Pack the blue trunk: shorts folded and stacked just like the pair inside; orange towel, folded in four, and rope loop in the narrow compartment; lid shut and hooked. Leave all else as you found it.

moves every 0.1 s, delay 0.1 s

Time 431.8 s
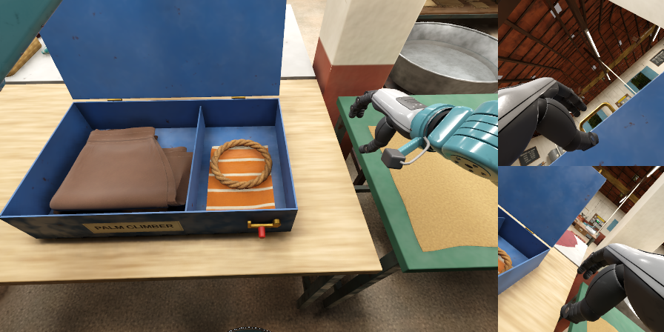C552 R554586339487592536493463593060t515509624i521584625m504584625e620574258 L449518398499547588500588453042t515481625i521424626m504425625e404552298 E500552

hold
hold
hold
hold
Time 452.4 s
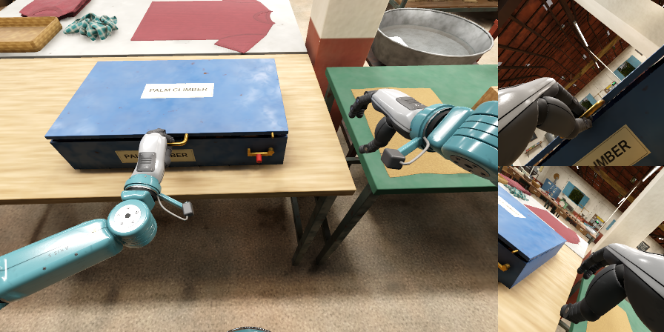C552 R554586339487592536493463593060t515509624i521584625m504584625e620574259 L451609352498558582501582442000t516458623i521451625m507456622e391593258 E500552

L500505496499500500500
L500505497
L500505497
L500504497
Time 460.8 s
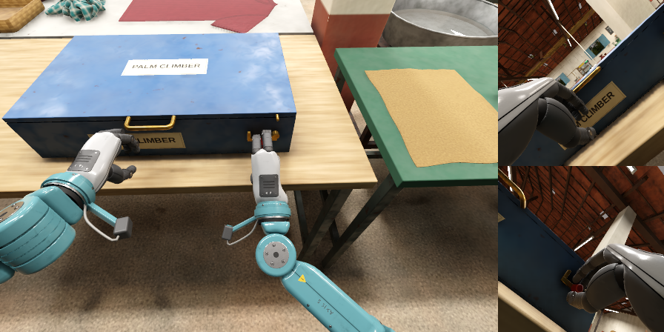C552 R505599340498531595499405531015t516531624i521560625m504560625e562614239 L441595329503582557497557418024t515473624i522434625m504434625e376580244 E500552

Rt500503500i500497500m500495500
Rt500503501i500501500m500501500
Rt500503501
Rt500503499i500495499m500497499
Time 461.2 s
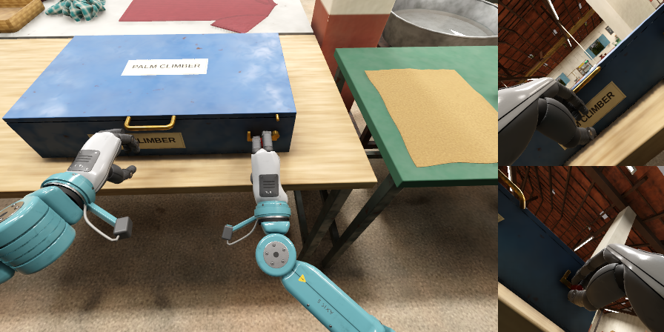C552 R505598340498531595499405531010t515533624i521558626m504558626e562614239 L441595329503582557497557418024t515473624i522434625m504434625e376580244 E500552

Rt501512495i499488496m500493498
Rt502520491i499483493m500490496
Rt502517493i499488495m500492496
Rt502518493i499490496m501491496
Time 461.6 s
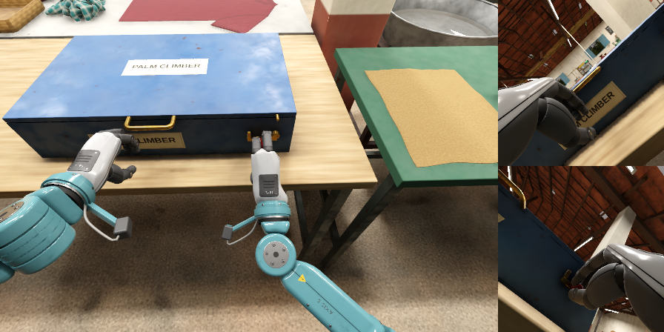C552 R505598340498531595499405531005t515536624i521554624m504558625e562614239 L441595329503582557497557418024t515473624i522434625m504434625e376580244 E500552

Rt502520492i499490496m501490496
Rt502521491m501489495
R501500500500500500500t502522491i498489496m501488495
Rm501487495
R501500500500500501500
R502500500500500503500t503524490i499489495m502486494
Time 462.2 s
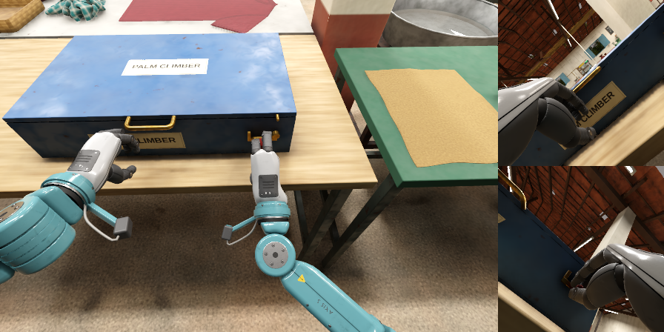C552 R505598340498530595499405530004t515536623i521552624m503558626e562614240 L441595329503582557497557418024t515473624i522434625m504434625e376580244 E500552

R502499501499500505500
R502498501499500507500
R501497500499500510500
R502496500499500513500
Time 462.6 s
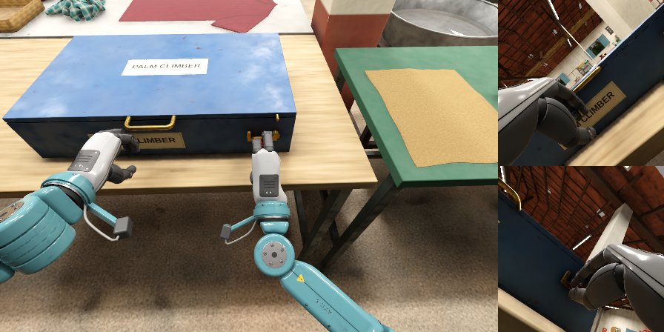C552 R505598340496530595505405530004t515536624i521551624m504558626e561614240 L441595329503582557497557418024t515473624i522434625m504434625e376580244 E500552

R502494500499500515500
R502494500499500516500
R502494500499501516500
R503494500499501516500
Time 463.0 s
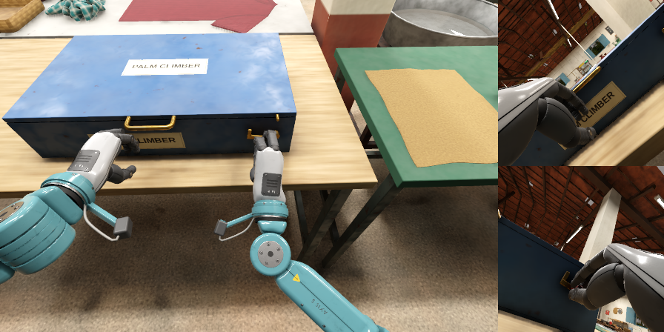C552 R505597340490530595523408531004t515535624i521550624m504558626e559614239 L441595329503582557497557418024t515473624i522434625m504434625e376580244 E500552

R503494500499500516500i499491496
R504494500500500516500
R504494500500500516500
R505495500499500516500
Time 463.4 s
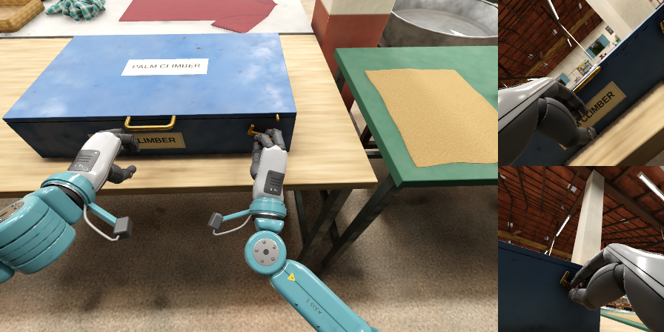C552 R505595340484527595543415531004t515535624i521550624m504558626e556614239 L441595329503582557497557418024t515473624i522434625m504434625e376580244 E500552

R505495500499500517500e498499502
R505495500499500516500i499492497m500485493e502499507
R505496500499500516500e501499505
R506496501499500516500
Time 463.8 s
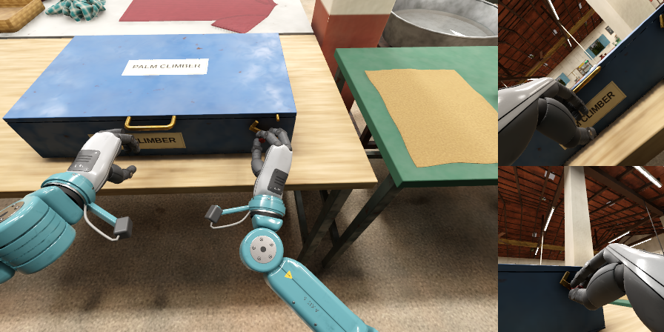C552 R506593340478523595561427532004t515535624i521550624m504558626e555614240 L441595329503582557497557418024t515473624i522434625m504434625e376580244 E500552

R506497501499500516500
R507497500499500516500i499487494m503491496
R507497500499501516500e499500502
R507497500499501516500e503500507
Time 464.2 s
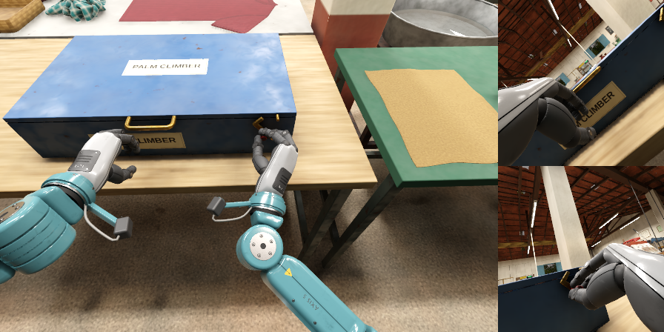C552 R507591340473518595575443533002t515536624i522550624m502555625e553614240 L441595329503582557497557418024t515473624i522434625m504434625e376580244 E500552

R506496501500500516500e502500505
R506497501500500516500i496491495e499500500
R507497500500500516500
R507497500500500516500
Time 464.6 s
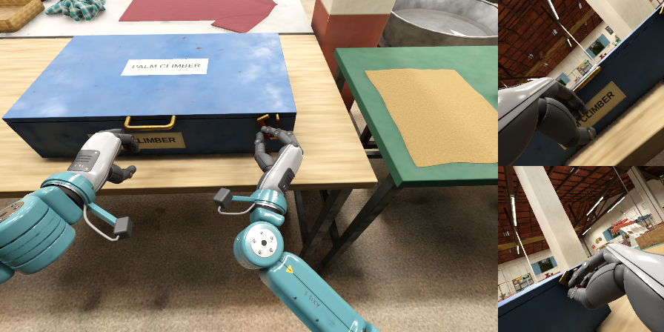C552 R509590340470512595586462533001t517535624i524548624m504555625e553614241 L441595329503582557497557418024t515473624i522434625m504434625e376580244 E500552

R507498501500500516500
R507498501499500516500e501499502
R507499501499500515500e506499506
R507499501500500514500e505500505
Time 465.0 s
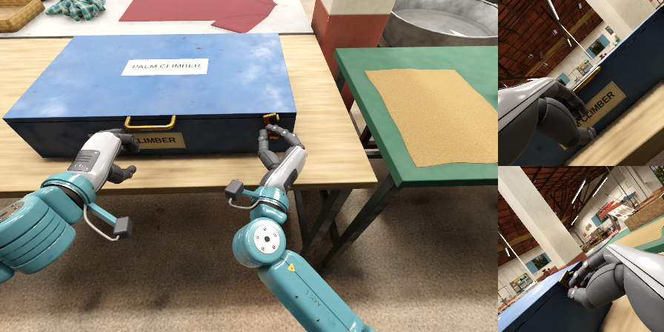C552 R510589341468506594593483533001t517536624i523549624m504555626e552614240 L441595329503582557497557418024t515473624i522434625m504434625e376580244 E500552

R506500501500500512500e502500501
R505500501500500509500
R504500500500500506500
R503501500500500504500
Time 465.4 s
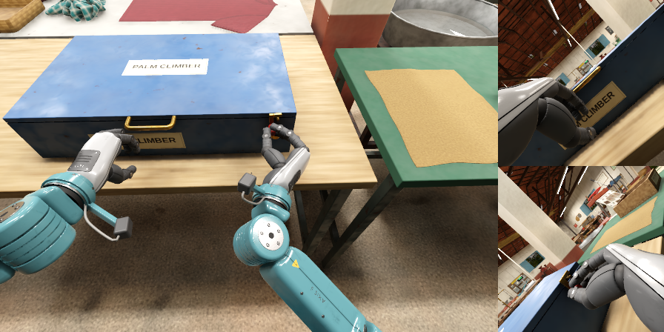C552 R512588341467501594594499533001t517536624i523549624m504555626e552614241 L441595329503582557497557418024t515473624i522434625m504434625e376580244 E500552

hold
hold
R504501501
R504501501500500502500
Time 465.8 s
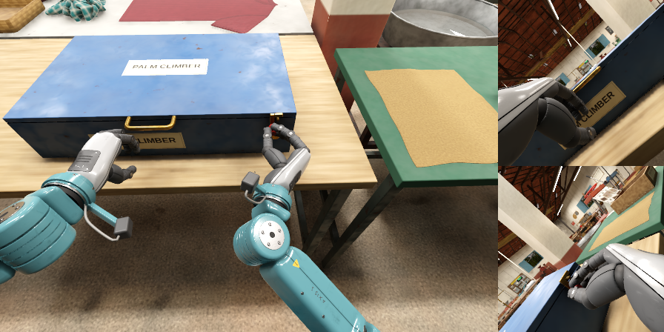C552 R512588341467500594594502533001t517536624i523549624m504555626e552614241 L441595329503582557497557418024t515473624i522434625m504434625e376580244 E500552

R505501501500501503500
R505501500
R505501500501500501500
hold
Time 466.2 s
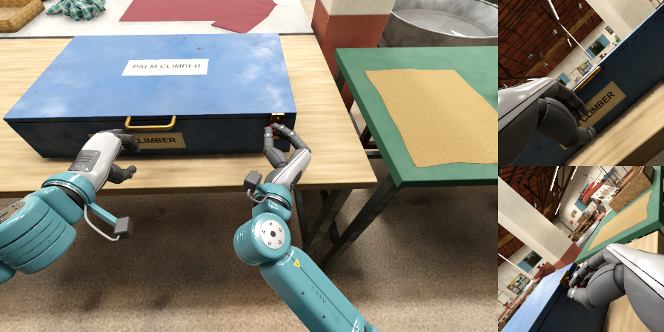C552 R513588341467499594594505533001t517536624i523549624m504555626e552614241 L441595329503582557497557418024t515473624i522434625m504434625e376580244 E500552

hold
R505500500500501500500t501524490
R504500500t500516494i497496497m501497497
Rt499500499i498510501m500507499
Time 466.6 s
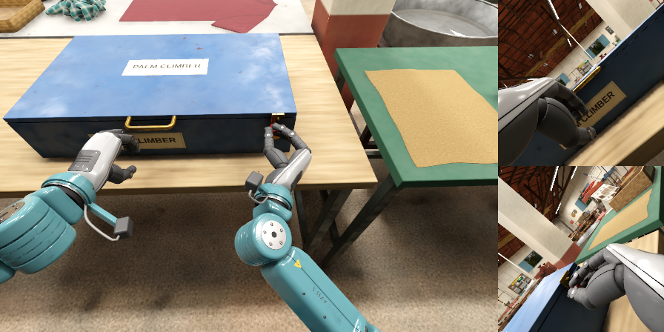C552 R513588341467498594594505533001t517536624i523549624m504555626e552614240 L441595329503582557497557418024t515473624i522434625m504434625e376580244 E500552

R503501499t498489501i499519502m500511500
Rt499487500i500520502m500513500
R500501499t499489500i499515501m501510501
Rt499494500i499505500
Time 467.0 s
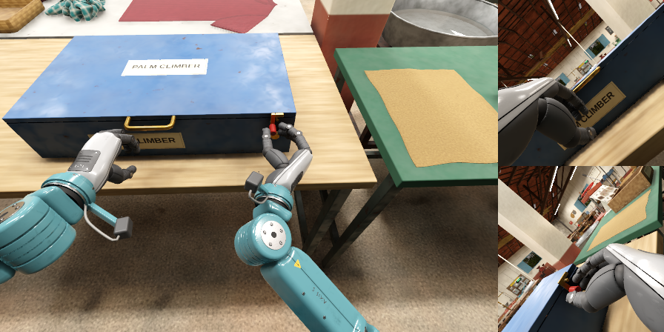C552 R513588340468498595594505532024t515527624i522565625m504565625e552614240 L441595329503582557497557418024t515473624i522434625m504434625e376580244 E500552

R498500498t500499500
R499500495t500501500
R500499492t500502500
R501499488
